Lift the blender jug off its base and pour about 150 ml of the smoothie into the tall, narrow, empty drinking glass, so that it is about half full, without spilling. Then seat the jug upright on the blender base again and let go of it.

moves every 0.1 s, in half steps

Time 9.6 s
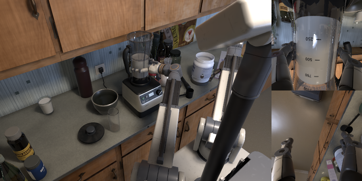C538 R626675491500600500419500559126t500425646i512574647m488574647e618624469 L504656512425521563436500424111t500565646i512437647m488437647e543646449

Li500504500m500504500
Lt500497500i500504500m500504500
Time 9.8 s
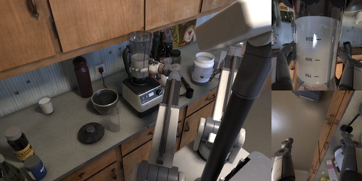C538 R626675491500600500419500559126t500425646i512574647m488574647e618624469 L504656512425521563436500424106t500562646i512439647m488439647e543646449

Lt500497500i500504500m500499500
Li500499500
Lt500496501i500503501m500505501
Lt500485502i500513502m500514502
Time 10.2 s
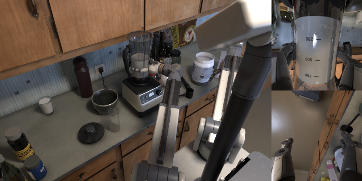C538 R626675491500600500419500559126t500425646i512574647m488574647e618624469 L504656512425521563436500424104t500560646i512439647m488439647e543646449

Lt500475501i500523501m500522501
Lt500472500i500524501m500523501
Lt500472500m500523501
hold
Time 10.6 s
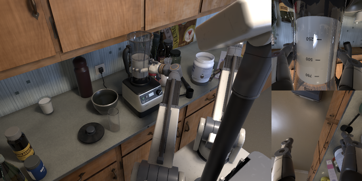C538 R626675491500600500419500559126t500425646i512574647m488574647e618624469 L504656512425521563436500424101t500559646i512442647m488441647e543646449

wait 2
L499494497
L499492497
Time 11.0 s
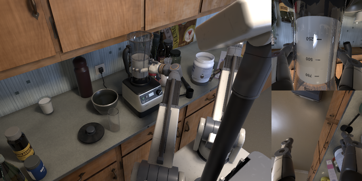C538 R626675491500600500419500559126t500425646i512574647m488574647e618624469 L504656512425521563436500424101t500559646i512442647m488441647e543646449

L499488497
L499486497
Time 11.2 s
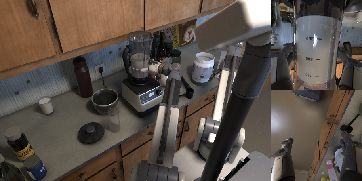C538 R626675491500600500419500559126t500425646i512574647m488574647e618624469 L504656512425522563436500424101t500559646i512442647m488441647e543646449

L498482495
L498478495
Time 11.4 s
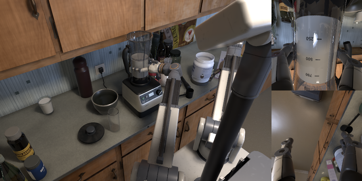C538 R626675491500600500419500559126t500425646i512574647m488574647e618624469 L504656512425522563436500424101t500559646i512442647m488441647e543645449

L499474496
L502472494
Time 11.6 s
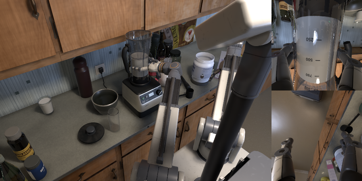C538 R626675491500600500419500559126t500425646i512574647m488574647e618624469 L504654512425522563436500424101t500559646i512442647m488441647e543644449

L500472494
L500472494
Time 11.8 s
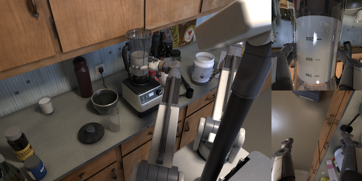C538 R626675491500600500419500559126t500425646i512574647m488574647e618624469 L504652512425521563436500424101t500559646i512442647m488441647e543642449

L500466494
L502468494
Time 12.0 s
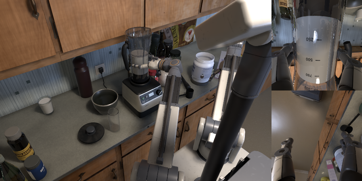C538 R626675491500600500419500559126t500425646i512574647m488574647e618624469 L504649512425521563436500424101t500559646i512442647m488441647e543640449

L502476494
L500484494
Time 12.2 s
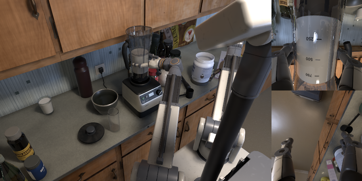C538 R626675491500600500419500559126t500425646i512574647m488574647e618624469 L504648512425521563436500424101t500559646i512442647m488441647e543639449

L500486494
hold
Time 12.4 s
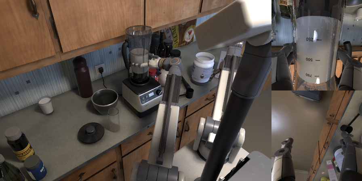C538 R626675491500600500419500559126t500425646i512574647m488574647e618624469 L504648512425521563436500424101t500559646i512442647m488441647e543639449

hold
hold
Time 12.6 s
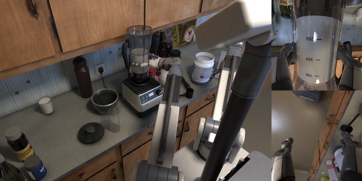C538 R626675491500600500419500559126t500425646i512574647m488574647e618624469 L504648512425521563436500424101t500559646i512442647m488441647e543639449

hold
L500490494
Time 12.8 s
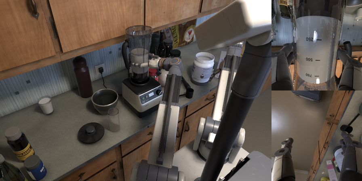C538 R626675491500600500419500559126t500425646i512574647m488574647e618624469 L504648512425521563436500424101t500559646i512442647m488441647e543639449

L501490492
hold
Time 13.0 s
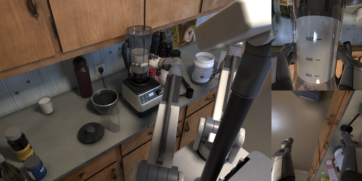C538 R626675491500600500419500559126t500425646i512574647m488574647e618624469 L504648512425521563436500424101t500559646i512442647m488441647e543639449

hold
hold
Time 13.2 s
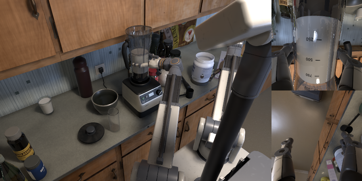C538 R626675491500600500419500559126t500425646i512574647m488574647e618624469 L504648511425521563436500424101t500559646i512442647m488441647e543639449

L493484491499504504500
L481478489497506508500
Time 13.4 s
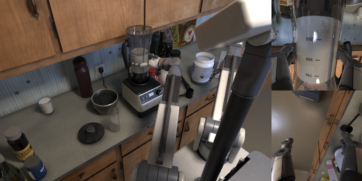C538 R626675491500600500419500559126t500425646i512574647m488574647e618624469 L503647511426521564434498425101t500559646i512442647m488441647e542638448

L466472483495508509500
L458472481494512511500
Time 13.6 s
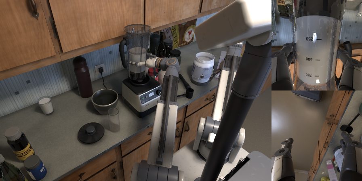C538 R626675491500600500419500559126t500425646i512574647m488574647e618624469 L499645510428520566432495427101t500559646i512442647m488441647e539637446

R499496496 L449472477493516514500
L441476475489518517500
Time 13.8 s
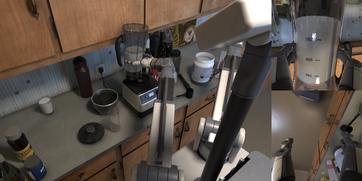C538 R626675491500600500419500559126t500425646i512574647m488574647e618624469 L493643508431519570428488432101t500559646i512441647m488441647e533637442

L432480471488518521500
L426488469489520526500
